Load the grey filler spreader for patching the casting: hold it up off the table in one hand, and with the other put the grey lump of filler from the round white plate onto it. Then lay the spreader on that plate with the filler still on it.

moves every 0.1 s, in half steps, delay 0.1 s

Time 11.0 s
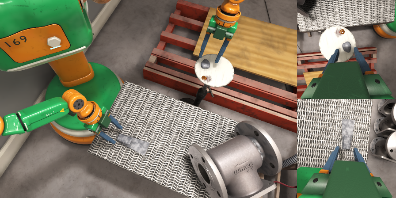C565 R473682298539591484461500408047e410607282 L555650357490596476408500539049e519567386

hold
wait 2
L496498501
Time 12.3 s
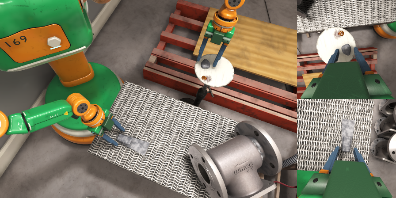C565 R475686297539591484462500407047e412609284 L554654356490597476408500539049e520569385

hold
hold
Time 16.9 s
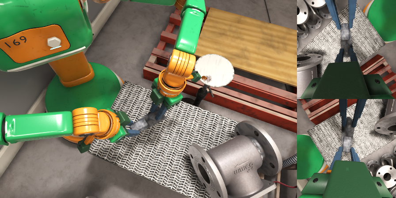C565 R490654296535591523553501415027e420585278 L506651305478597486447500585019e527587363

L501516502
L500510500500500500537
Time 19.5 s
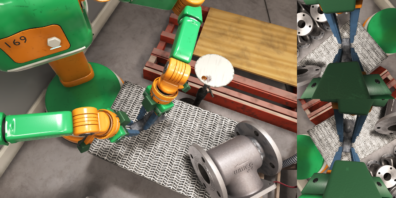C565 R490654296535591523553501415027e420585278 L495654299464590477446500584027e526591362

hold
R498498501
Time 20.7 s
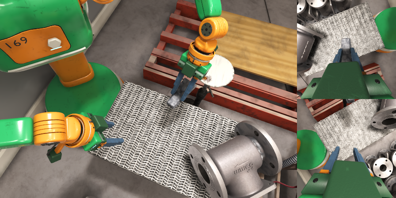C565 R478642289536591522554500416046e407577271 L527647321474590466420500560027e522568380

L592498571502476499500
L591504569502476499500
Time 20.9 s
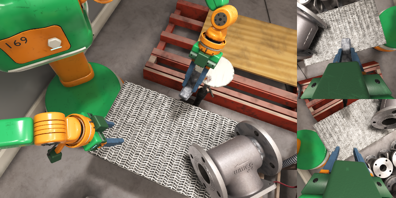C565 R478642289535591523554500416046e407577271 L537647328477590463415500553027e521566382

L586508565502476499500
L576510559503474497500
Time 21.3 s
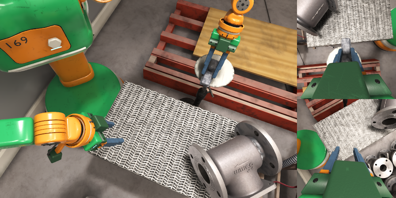C565 R478642289535591523554500416046e407577271 L554648341484590460407500537027e522569382

L532506524502480499500
L517504516502488499500
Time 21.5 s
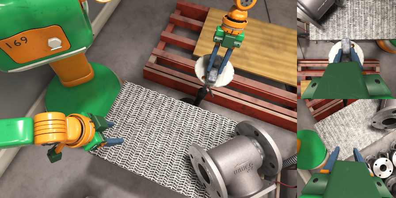C565 R478642289535591523554500416046e407577271 L559649344488591459404500528027e522571381

L507502508
hold
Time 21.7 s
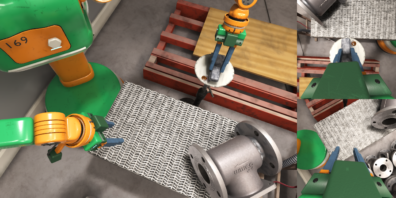C565 R478642289535591523554500416046e407577271 L560649345489591459403500525027e522572381

hold
hold
L500508500
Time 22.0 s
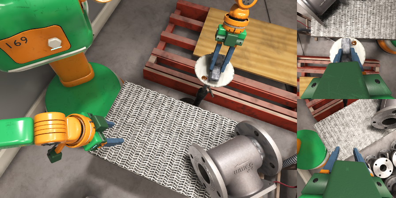C565 R478642289535591523554500416046e407577271 L561649345490591460403500525027e523572381

L501516502
L501518502
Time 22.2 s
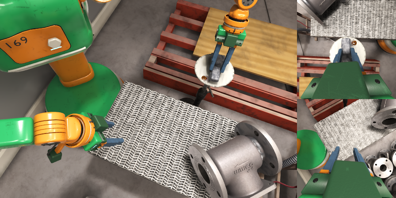C565 R478642289535591523554500416046e407577271 L561651346489591460403500525027e523572380

L498516501
L498510501
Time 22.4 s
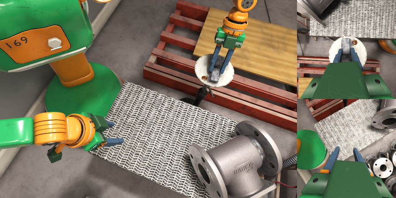C565 R478642289535591523554500416046e407577271 L561653346489591459403500525027e523574379

L498506501
hold
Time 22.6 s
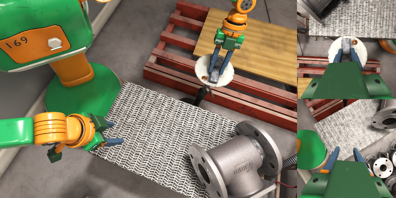C565 R478642289535591523554500416046e407577271 L561654346489591460403500525027e523575379

hold
L498500501500500500500
hold
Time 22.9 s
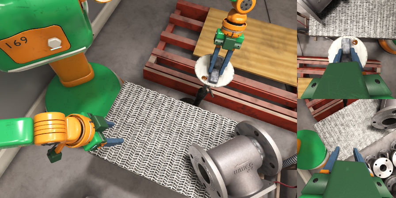C565 R478642289535591523554500416046e407577271 L561654346490591459403500525027e523575379

hold
L498500501500500500515
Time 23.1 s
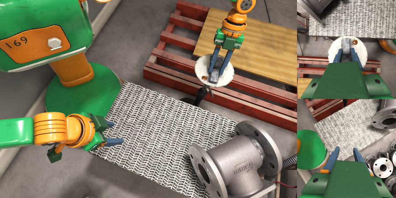C565 R478642289535591523554500416046e407577271 L561654346489591459403500525027e523575379

hold
hold
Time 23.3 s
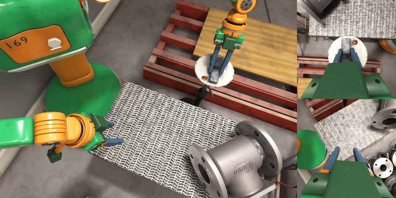C565 R478642289535591523554500416046e407577271 L561654346489591459403500525029e523575379

hold
L498494501
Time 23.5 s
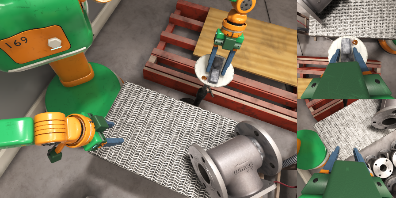C565 R478642289535591523554500416046e407577271 L561654346489591459403500525042e523575379

L500472500
L502446506
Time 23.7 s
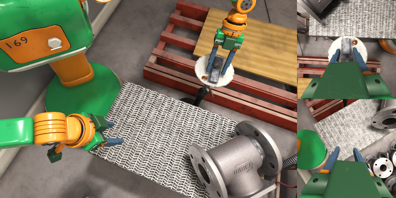C565 R478642289535591523554500416046e407577271 L561653346489591459403500525042e523575379

L505426526
L510420547
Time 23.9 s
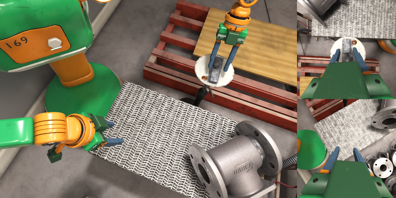C565 R478642289535591523554500416046e407577271 L561647347489591459403500525042e523572380

L512432555
L510452549
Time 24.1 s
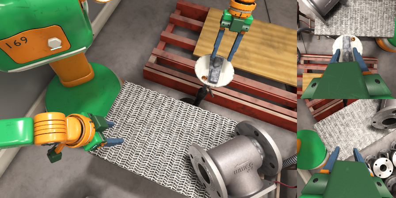C565 R478642289535591523554500416046e407577271 L563638352490591459403500525042e521569383

L505474532e501510504
hold
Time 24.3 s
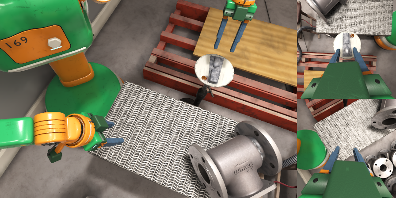C565 R478642289535591523554500416046e407577271 L564634358490590459403500525042e520569384

hold
hold
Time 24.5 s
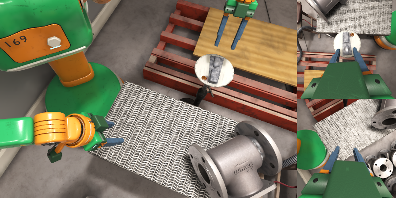C565 R478642289535591523554500416046e407577271 L564634358489590459403500526042e520569384

hold
hold
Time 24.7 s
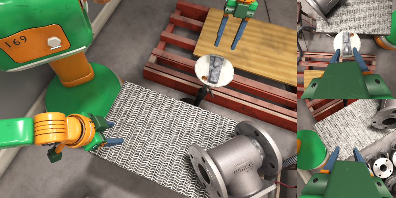C565 R478642289535591523554500416046e407577271 L564634358489591459403500526042e521569384

hold
hold
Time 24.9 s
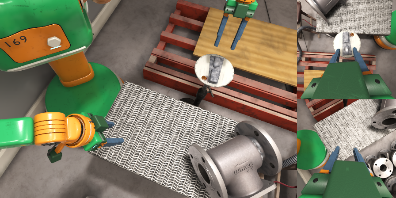C565 R478642289535591523554500416046e407577271 L564634358489591459403500526042e521569384

hold
hold
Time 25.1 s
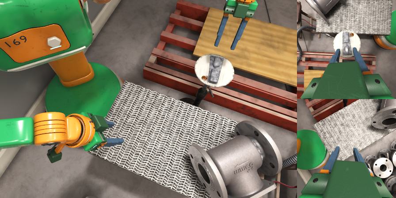C565 R478642289535591523554500416046e407577271 L564634358489591459403500526042e521569384

hold
hold
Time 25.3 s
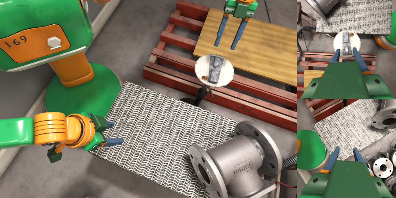C565 R478642289535591523554500416046e407577271 L564634358489591459403500526042e521569384

done
